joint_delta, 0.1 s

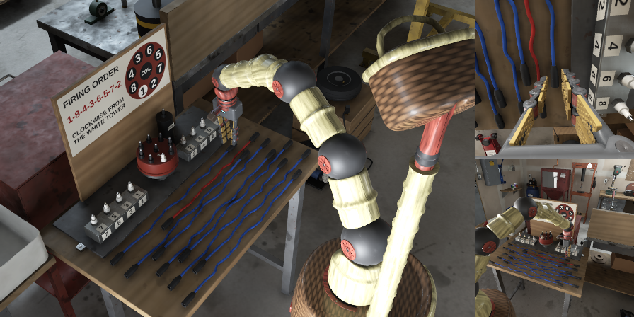R joints 40 36 20 70 -5 52 70, 567 -474 60, -2 -7 -100, 95 -30 0, 25. Torso joints 171. Base. Camera 52 937 1440, 23 -67 -70, -95 -32 0

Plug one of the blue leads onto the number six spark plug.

R501517510497499477495500 B500500500
